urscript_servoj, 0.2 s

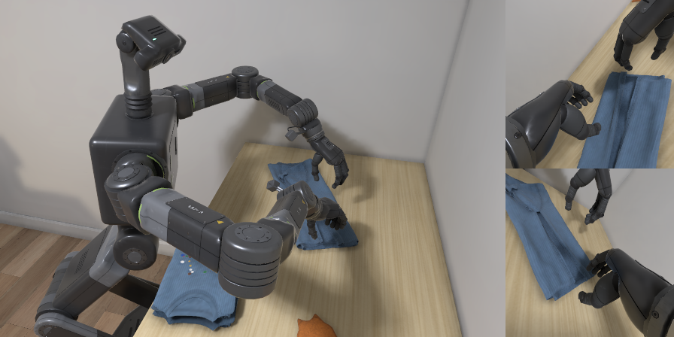R joints 103 49 -112 118 50 -39 53, 489 -106 81, 13 9 -99, 79 60 15, 47, tips 15 16 124, 21 78 126, 4 78 125, -12 78 122, -27 80 109. L joints 97 36 -93 100 74 -55 30, 538 63 124, 0 0 -100, -78 63 0, 47, tips 15 -16 124, 21 -77 125, 4 -78 125, -13 -78 122, -27 -80 109. Torso joints 242. Base. Camera 236 -894 791, 6 84 -54, 100 -8 -1
servoj([1.8047, 0.8561, -1.9567, 2.0579, 0.8753, -0.6720, 0.9317]) # right
rq_move(130) # right
set_thumb([0.015, 0.016, 0.124]) # right
set_index([0.021, 0.078, 0.126]) # right
set_middle([0.004, 0.078, 0.125]) # right
set_ring([-0.012, 0.078, 0.122]) # right
set_little([-0.027, 0.080, 0.109]) # right
servoj([1.6978, 0.6340, -1.6199, 1.7369, 1.2968, -0.9611, 0.5227]) # left
rq_move(131) # left
set_thumb([0.015, -0.016, 0.124]) # left
set_index([0.021, -0.077, 0.125]) # left
set_middle([0.004, -0.078, 0.125]) # left
set_ring([-0.013, -0.078, 0.122]) # left
set_little([-0.027, -0.080, 0.109]) # left
set_torso([0.242])
set_base([0.000, 0.000, 0.0000])

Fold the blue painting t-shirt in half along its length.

servoj([1.8737, 0.8472, -2.0272, 2.0298, 1.0907, -0.5641, 0.6789]) # right
rq_move(131) # right
servoj([1.6733, 0.5693, -1.6035, 1.6370, 1.3794, -0.9236, 0.3348]) # left
rq_move(130) # left
set_base([0.000, 0.000, -0.0001])
